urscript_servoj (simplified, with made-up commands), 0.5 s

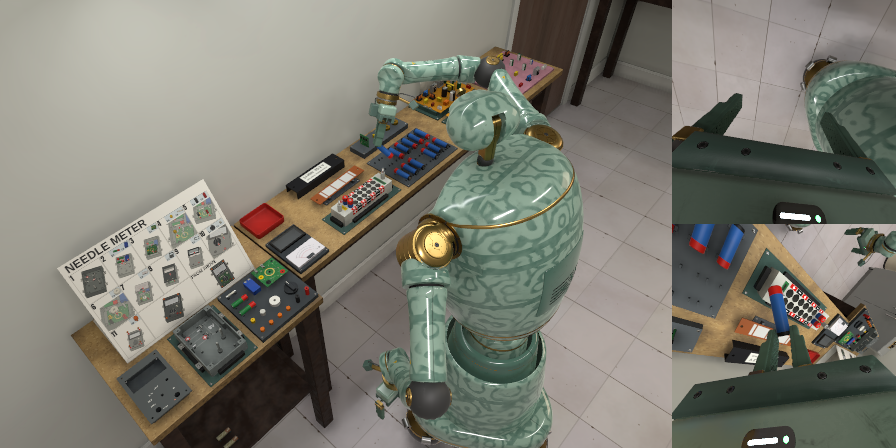R joints 119 35 -97 87 -83 89 -28, 558 -98 968, -10 46 -88, -75 55 37, 17. L joints -39 41 -13 112 30 -59 48, 109 341 497, 0 0 -100, 1 -100 0, 110. Torso joints 200. Base. Camera -347 895 1983, 53 -46 -71, -71 -70 -7
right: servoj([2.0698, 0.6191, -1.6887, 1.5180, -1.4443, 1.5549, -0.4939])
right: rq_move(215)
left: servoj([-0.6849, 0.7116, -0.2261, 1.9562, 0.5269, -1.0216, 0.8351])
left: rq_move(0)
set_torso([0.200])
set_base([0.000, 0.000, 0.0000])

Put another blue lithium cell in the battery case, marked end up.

right: servoj([1.8660, 0.6007, -1.4913, 1.6480, -1.3648, 1.2291, -0.7397])
right: rq_move(228)
